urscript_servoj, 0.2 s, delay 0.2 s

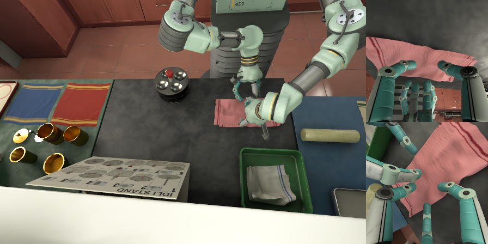R joints 98 11 -115 127 -155 89 84, 436 13 48, 48 14 -87, -83 -24 -50, 52, tips 0 -34 146, 29 17 147, -30 17 146. L joints 95 4 -118 58 -78 97 -29, 514 7 48, -39 -12 -91, 68 -70 -20, 52, tips 0 34 147, 29 -17 147, -30 -17 147. Torso joints 256. Base. Camera 894 -147 751, -43 -14 -89, -9 99 -12
servoj([1.7105, 0.1907, -2.0103, 2.2198, -2.7137, 1.5576, 1.4713]) # right
rq_move(161) # right
set_thumb([0.000, -0.034, 0.146]) # right
set_index([0.029, 0.017, 0.147]) # right
set_middle([-0.030, 0.017, 0.146]) # right
servoj([1.6650, 0.0728, -2.0511, 1.0154, -1.3626, 1.6974, -0.5140]) # left
rq_move(163) # left
set_thumb([0.000, 0.034, 0.147]) # left
set_index([0.029, -0.017, 0.147]) # left
set_middle([-0.030, -0.017, 0.147]) # left
set_torso([0.256])
set_base([0.000, 0.000, 0.0000])

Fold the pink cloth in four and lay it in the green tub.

servoj([1.6564, 0.1771, -2.0594, 2.1931, -2.7893, 1.5490, 1.4978]) # right
set_index([0.030, 0.017, 0.146]) # right
servoj([1.6138, 0.0666, -2.0573, 0.9984, -1.3745, 1.6565, -0.5069]) # left
rq_move(162) # left
set_base([0.000, 0.000, 0.0003])
